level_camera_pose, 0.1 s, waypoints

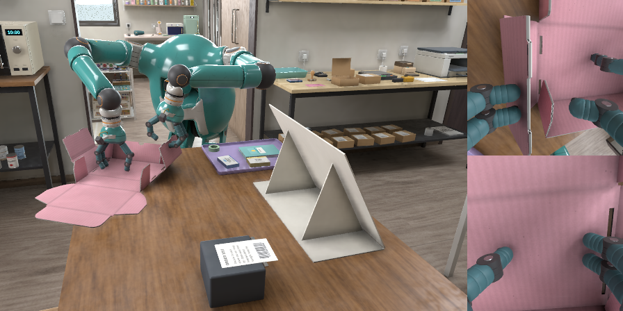R -398 526 1176, -1 100 -1, -96 -1 27, 71, tips 0 -42 145, 12 46 146, -12 46 146. L -225 432 1154, -27 96 6, -93 -28 24, 43, tips 0 30 130, 12 -30 131, -12 -30 131. Base. Camera 545, 1 38 93, 100 -2 0
R401632544499600499404499527071t500500500i500500500m500500500 L444608539473596506407472524043t500500500i500500500m500500500 B500500500

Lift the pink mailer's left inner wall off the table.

R400636544500600500403500526071t500497501i500498501m500498500 L438607540474596506407473524042i500502499m500501500
